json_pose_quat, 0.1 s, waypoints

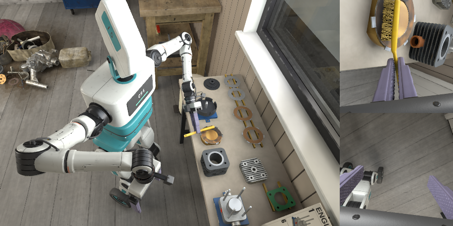R 382 -335 305, 0 0 -100, 0 -100 0, 128. L 384 172 62, 55 -54 -64, 62 -25 74, 7. Base. Camera 595 -574 1188, -29 55 -79, 88 48 1
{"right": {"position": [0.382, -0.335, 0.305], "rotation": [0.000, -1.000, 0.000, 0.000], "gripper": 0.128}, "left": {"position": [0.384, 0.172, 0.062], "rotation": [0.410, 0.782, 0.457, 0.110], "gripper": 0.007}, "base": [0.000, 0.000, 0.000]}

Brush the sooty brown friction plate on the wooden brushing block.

{"right": {"position": [0.383, -0.335, 0.305]}, "left": {"position": [0.379, 0.179, 0.060], "rotation": [0.409, 0.782, 0.458, 0.104], "gripper": 0.000}}
